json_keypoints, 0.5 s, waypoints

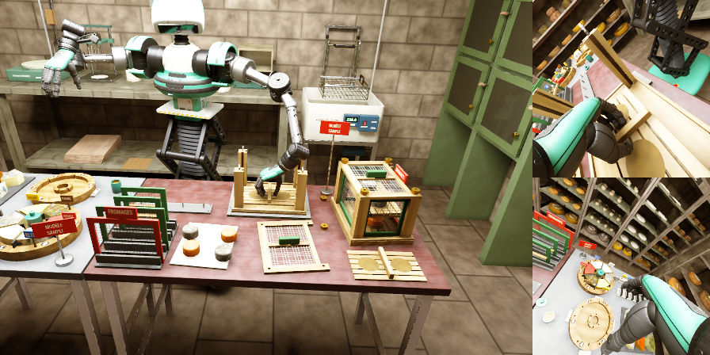R 520 -203 411, 0 0 -100, 100 -1 0, 96, tips 15 -12 123, 21 106 124, 4 106 125, -13 107 122, -28 104 102. L 370 527 43, 0 0 -100, -8 100 0, 32, tips 15 -23 125, 21 -70 125, 5 -70 125, -13 -71 122, -28 -73 109. Base. Camera 1572 832 766, -85 -23 -47, -27 96 3
{"right": {"points": [520.3, -203.7, 531.2, 462.3, -203.0, 411.3, 578.3, -204.0, 411.2], "thumb": [14.9, -12.0, 123.1], "index": [21.1, 105.6, 124.2], "middle": [3.9, 106.3, 125.3], "ring": [-12.5, 106.7, 121.6], "little": [-28.2, 104.4, 102.2]}, "left": {"points": [369.5, 527.5, 162.8, 367.6, 553.5, 42.8, 371.8, 501.5, 42.8], "thumb": [15.5, -22.8, 124.6], "index": [21.4, -69.9, 125.3], "middle": [4.6, -70.0, 125.2], "ring": [-12.6, -70.6, 121.7], "little": [-27.6, -72.5, 108.9]}, "base": [0.0, 0.0, 0.000]}

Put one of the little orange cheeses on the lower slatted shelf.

{"right": {"points": [520.3, -203.7, 531.2, 462.2, -203.0, 411.3, 578.2, -204.0, 411.2]}, "left": {"points": [378.0, 527.9, 185.4, 375.4, 553.5, 65.5, 380.9, 502.4, 65.4], "thumb": [15.5, -23.7, 124.6], "index": [21.4, -70.0, 125.3], "middle": [3.6, -70.0, 125.2], "ring": [-12.6, -70.7, 121.6], "little": [-27.6, -73.2, 108.7]}, "base": [0.0, -0.1, 0.000]}
